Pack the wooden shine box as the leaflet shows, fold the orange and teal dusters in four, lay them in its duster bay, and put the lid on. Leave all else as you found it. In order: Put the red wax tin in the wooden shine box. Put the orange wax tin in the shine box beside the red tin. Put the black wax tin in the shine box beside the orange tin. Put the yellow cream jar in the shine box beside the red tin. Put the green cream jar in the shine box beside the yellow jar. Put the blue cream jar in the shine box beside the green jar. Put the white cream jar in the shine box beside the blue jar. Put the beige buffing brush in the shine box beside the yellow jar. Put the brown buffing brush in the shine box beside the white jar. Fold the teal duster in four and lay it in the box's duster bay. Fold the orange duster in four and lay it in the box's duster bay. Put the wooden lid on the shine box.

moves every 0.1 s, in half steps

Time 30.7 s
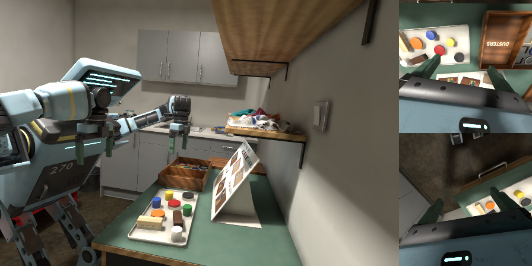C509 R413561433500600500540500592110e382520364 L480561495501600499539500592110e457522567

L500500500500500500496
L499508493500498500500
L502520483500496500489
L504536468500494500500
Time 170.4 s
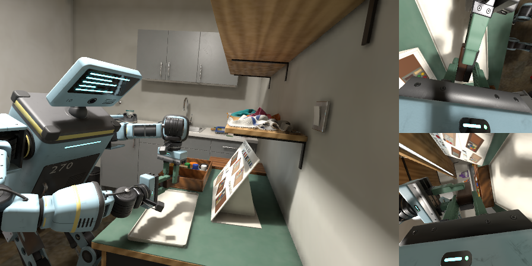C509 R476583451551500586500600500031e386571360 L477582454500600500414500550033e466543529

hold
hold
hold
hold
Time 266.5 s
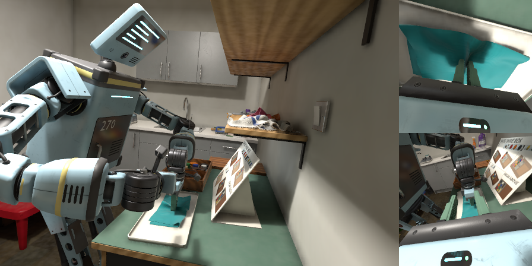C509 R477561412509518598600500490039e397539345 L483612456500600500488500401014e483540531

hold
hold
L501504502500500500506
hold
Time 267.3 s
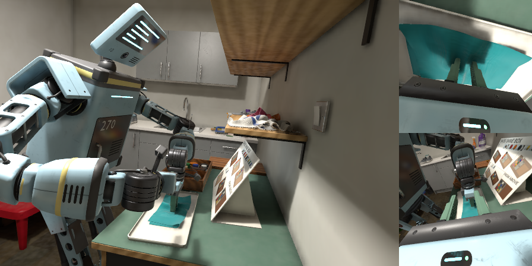C509 R477561412509518598600500490039e397539345 L483612456500600500489500401025e483540531

L500504500500500500500
hold
L500504500500500500507
hold
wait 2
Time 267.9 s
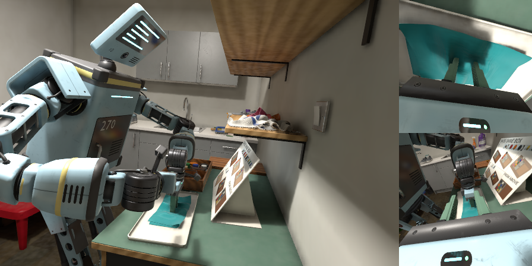C509 R477561412509518598600500490039e397539345 L484612456500600500488500401032e483540531

L501504502500500500506
hold
hold
hold
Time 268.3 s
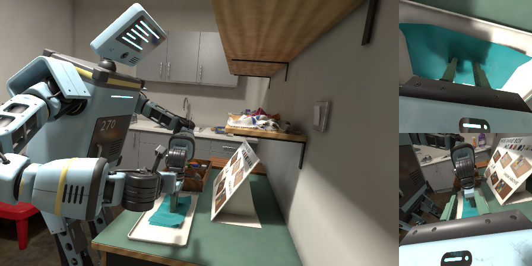C509 R477561412509518598600500490039e397539345 L484612456500600500488500401038e483540531

L500504500501500502506
hold
hold
hold
L498504501500500500507
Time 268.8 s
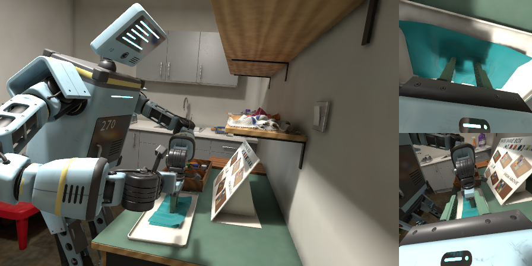C509 R477561412509518598600500490039e397539345 L484612456500600500488500401043e483540531

hold
hold
hold
L500502500500500500505
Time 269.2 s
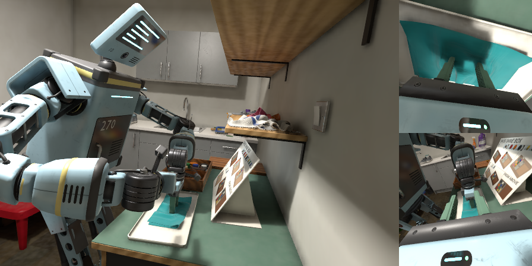C509 R477561412509518598600500490039e397539345 L484612456500600500488500401055e483540531

hold
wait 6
L500490500
L499478498
L500464490
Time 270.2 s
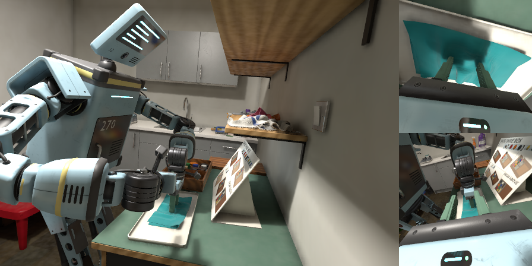C509 R477561412509518598600500490039e397539345 L484610456500600500488500401055e483539532

L499456480
R500500500 L498462463
L497474453
L495480453
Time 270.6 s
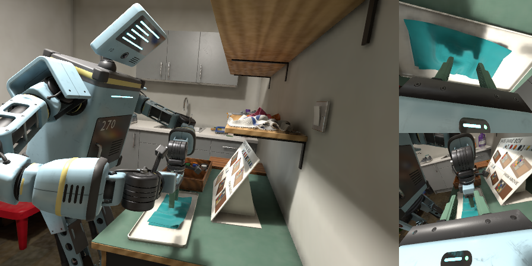C509 R477561412509518598600500490039e397539345 L483602449500600500488500401055e483535525

L497482459
L499488470
L499492480
L500496490
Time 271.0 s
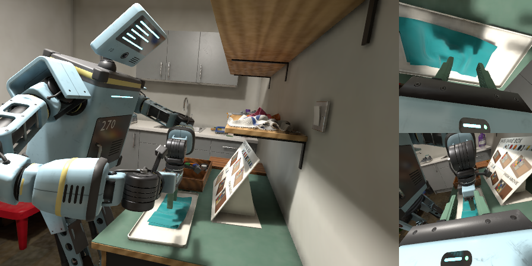C509 R477561412509518598600500490039e397539345 L482600442500600500488500401055e482534519

hold
hold
L500500500
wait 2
L498502488500500500497
L494504477502500499492
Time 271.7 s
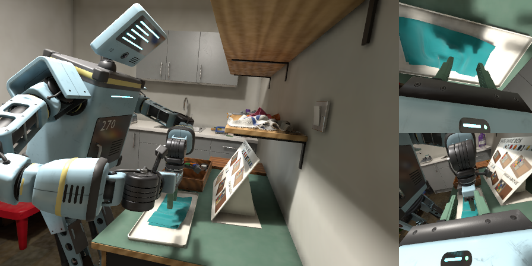C509 R477561412509518598600500490039e397539345 L482599441500600500488500401054e481534517

L489508465502502499500
L487512456502504499495
L487518453
L488522458500502500500
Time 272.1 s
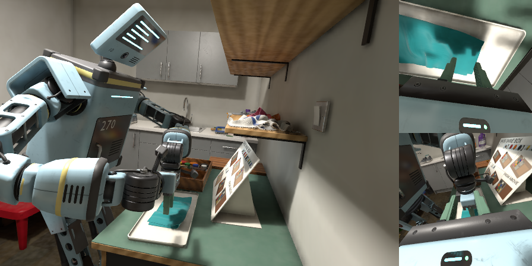C509 R477561412509518598600500490039e397539345 L480602432500600501486501401042e476535508

L493530472500502500500
L496534485
L499530496
L500520500
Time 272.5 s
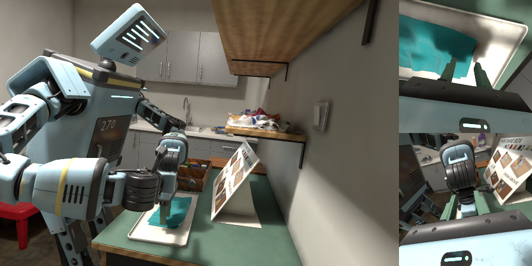C509 R477561412509518598600500490039e397539345 L479608428500600501485501401042e472538503

L500510500
hold
hold
L500504500
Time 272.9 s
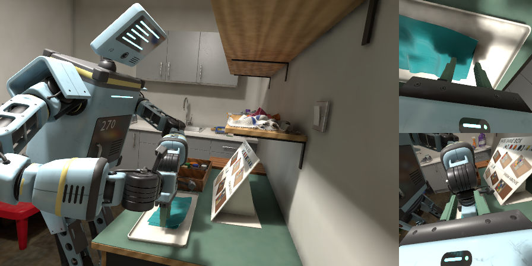C509 R477561412509518598600500490039e397539345 L479610428501600501485501401042e472538503

L500508500
L500512500
L500514500
L500512500
